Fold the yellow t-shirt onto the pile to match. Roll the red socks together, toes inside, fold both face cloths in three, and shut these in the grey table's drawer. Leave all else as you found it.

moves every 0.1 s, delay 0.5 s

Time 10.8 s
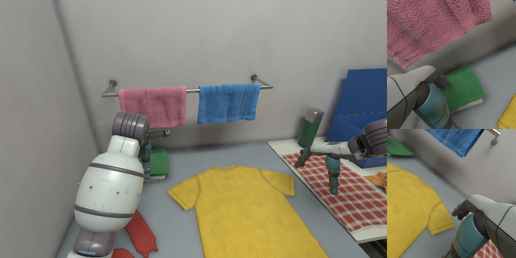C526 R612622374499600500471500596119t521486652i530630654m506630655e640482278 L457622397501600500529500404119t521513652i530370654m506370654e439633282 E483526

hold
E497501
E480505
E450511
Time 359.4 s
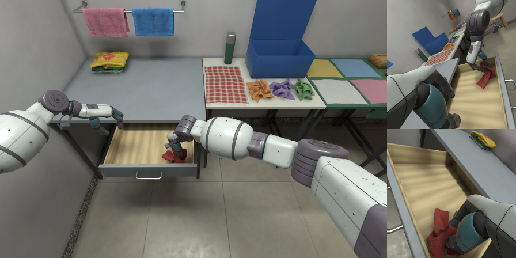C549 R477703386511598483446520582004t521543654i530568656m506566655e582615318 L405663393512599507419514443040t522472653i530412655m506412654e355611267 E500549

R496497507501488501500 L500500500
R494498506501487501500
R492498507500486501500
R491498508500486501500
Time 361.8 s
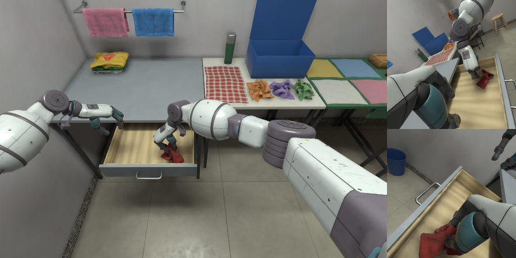C549 R467701390521598502403521492003t522543654i530568656m506566655e562606328 L405663393512599507419514443040t522472653i530412655m506412654e356611268 E500549

R514504491500500495500
R514504492500500495500
R512503493500500496500
R507501497
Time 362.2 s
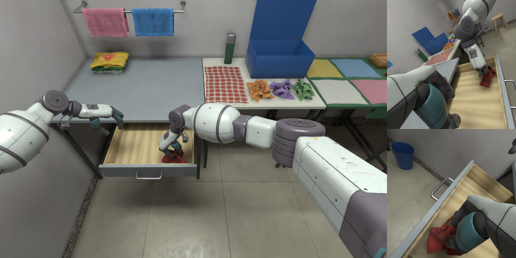C549 R475704384531595503405531491003t522543654i530568656m506566655e567605328 L405663393512599507419514443040t522472653i530412655m506412654e355611267 E500549

R503501498
hold
hold
hold
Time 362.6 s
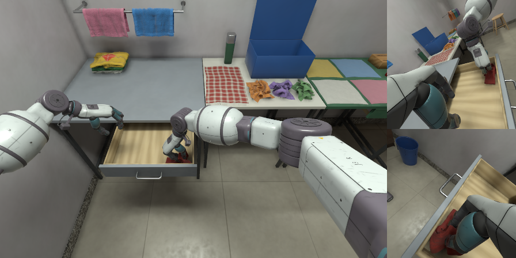C549 R481706381537593504408538491003t522543654i530568656m506566655e571604328 L405663393512599507419514443040t522472653i530412655m506412654e355611268 E500549

hold
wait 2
R498501500501501496500
R496503500501502491500
R492505500501502488500
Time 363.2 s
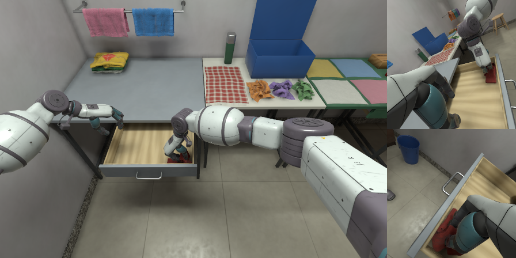C549 R482706380539592504408539491003t522543654i530568656m506566655e572604328 L405663393512599508419514443040t522472653i530412655m506412654e355611268 E500549

R491506500501502486500
R490506500501502486500
R491505501501502487500
R495503501501502492500
R498501500
hold
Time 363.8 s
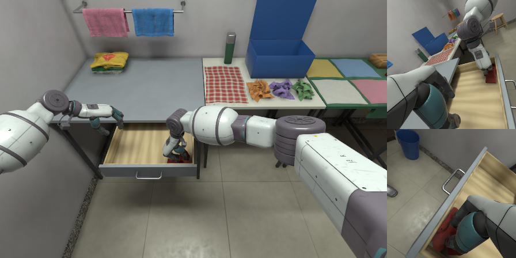C549 R481707380547588503412547494003t522543654i530568656m506566655e566603329 L405663393511599508419514443040t522472653i530412655m506412654e355611268 E500549

hold
hold
R501499500499500506500t501516495i499489496m500496498
R501498500499500513500t500506497i500500498m500505499e529501498
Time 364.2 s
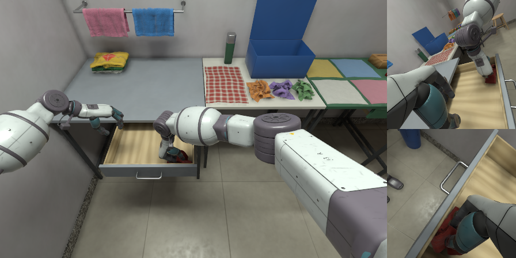C549 R479709380561579503421561497003t522543654i530567656m506566655e553602330 L405663393512599507419514443040t522472653i530412655m506412654e356611268 E500549

R503498500499500517500t500494498i500512499m500514499
R501498500499500518500t500490499i500518500m501515499
R499499500499500519500t500488500i499514499m501514500
R498499500500500518500m500507501
